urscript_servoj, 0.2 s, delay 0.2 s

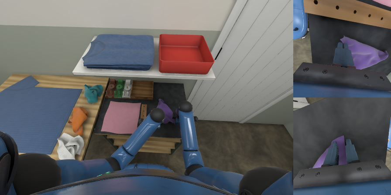R joints -4 2 104 -1 -103 -80, 457 -191 13, 5 -1 -100, -99 11 -5, 22. L joints -41 6 105 -10 -101 -52, 427 -35 52, 25 0 -97, 97 0 25, 2. Torso joints 619. Head 3 54. Camera 102 4 795, 58 3 -81, 5 -100 0
servoj([-0.0703, 0.0389, 1.8187, -0.0091, -1.8046, -1.3923]) # right
rq_move(194) # right
servoj([-0.7118, 0.1104, 1.8361, -0.1681, -1.7570, -0.9025]) # left
rq_move(250) # left
set_torso([0.619])
set_head([0.0511, 0.9500])

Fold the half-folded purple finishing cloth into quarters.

servoj([-0.0674, 0.0535, 1.7973, -0.0084, -1.7998, -1.3942]) # right
rq_move(219) # right
servoj([-0.7114, 0.1116, 1.8344, -0.1680, -1.7568, -0.9038]) # left
rq_move(255) # left
set_head([0.0534, 0.9492])
